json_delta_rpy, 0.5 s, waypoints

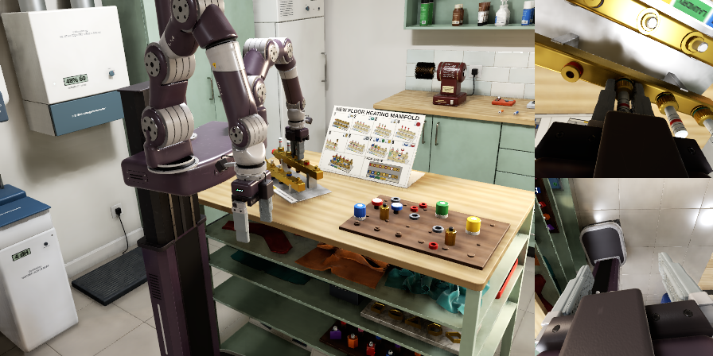R 330 -248 269, 0 0 -100, 0 -100 0, 94. L 20 625 115, 0 0 -100, -93 37 0, 26. Base. Camera 834 -1050 759, -47 80 -37, 88 48 -6

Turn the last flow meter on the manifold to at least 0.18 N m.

{"right": {"position": {"x": -0.1, "y": 0.0, "z": 0.1}}, "left": {"position": {"x": -0.1, "y": -0.3, "z": -0.3}, "rotation": {"roll": -0.5, "pitch": 0.4, "yaw": -62.4}, "grip": 0.00}, "base": {"forward": 0.1, "left": 0.0, "turn_left": 0.0}}
